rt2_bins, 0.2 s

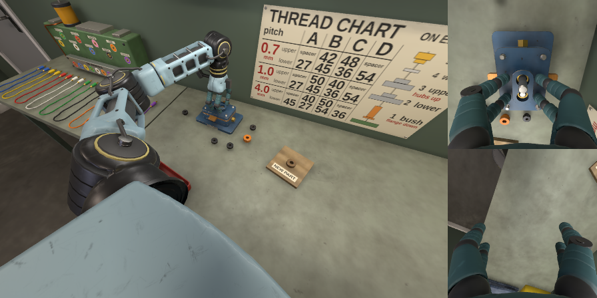R 376 -249 269, -1 0 -100, 66 75 -1, 112, tips 19 -66 131, 19 66 131, -19 66 131, -19 -66 131. L 473 475 80, 0 0 -100, 95 30 0, 38, tips 19 27 131, 19 -27 131, -19 -27 131, -19 27 131. Base. Head 47 52. Camera 104 55 515, 42 44 -79, 73 -68 0

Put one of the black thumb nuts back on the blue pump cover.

0 128 128 128 128 128 128 0 128 128 128 128 128 128 128 128 128 128 128 128 128 128 142 128 128 128 165 128 128 128 128 128 128 128 128 128 128 128 128 128 128 128 128 128
